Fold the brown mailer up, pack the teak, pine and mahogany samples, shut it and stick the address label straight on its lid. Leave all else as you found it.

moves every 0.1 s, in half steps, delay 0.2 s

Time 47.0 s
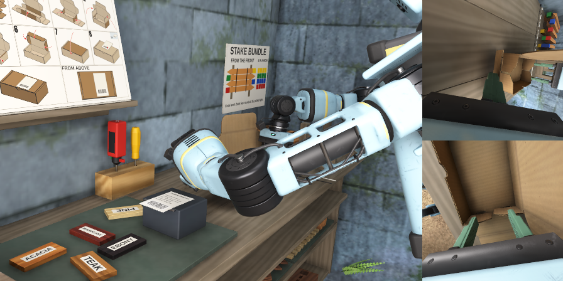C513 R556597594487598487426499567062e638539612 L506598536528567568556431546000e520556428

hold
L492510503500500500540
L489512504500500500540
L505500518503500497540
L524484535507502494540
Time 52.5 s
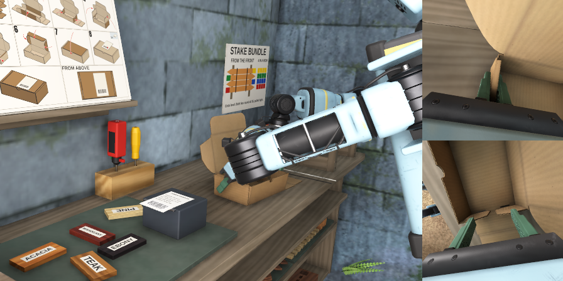C513 R555596594486598487426499567073e639539612 L515610561454579541567500574009e524554463

hold
hold
L501506503501502498509
L501510503
L500516500
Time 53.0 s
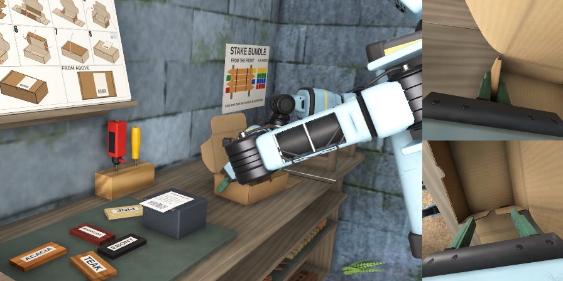C513 R555596594486598487426499567073e639539612 L515610561454579541567501574009e524554464

L499522497501500498509
L499528497
L499530497
hold
L497528497
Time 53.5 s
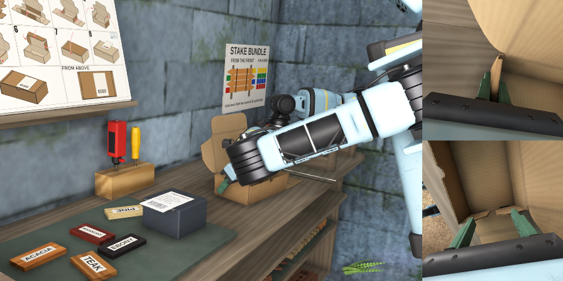C513 R555596594486598487426499567073e639539612 L515611561454579542567500574010e525555464

hold
L496526498
hold
hold
R497502501500500500485
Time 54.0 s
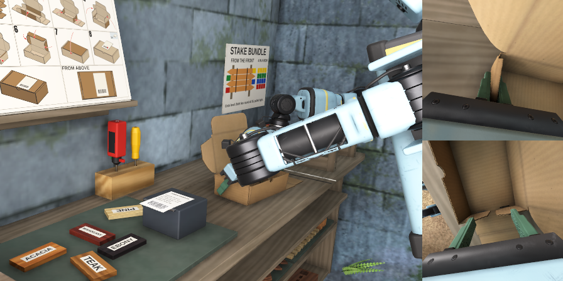C513 R555596594486598487426499567073e639539612 L515611561455579541567500574010e525555464

hold
hold
hold
hold
hold
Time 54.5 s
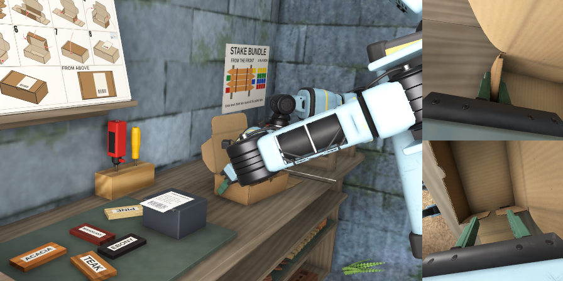C513 R555596594486598487426499567058e639539612 L515612561455580541567500574010e525555464

hold
hold
hold
L496526498
L496528498
L496532498
